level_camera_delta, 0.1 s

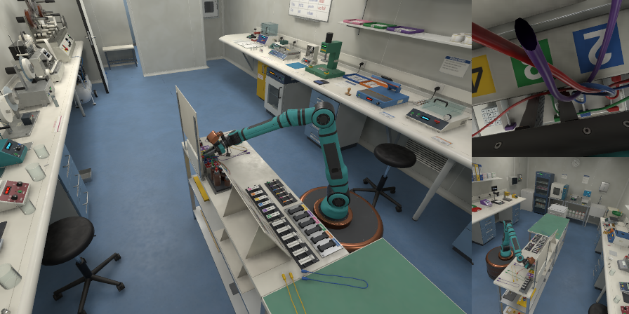R -200 913 1289, -87 31 -39, 41 -1 -91, 20. Camera 981, 0 59 81, 100 1 0

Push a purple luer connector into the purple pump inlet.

R536478515502500495500
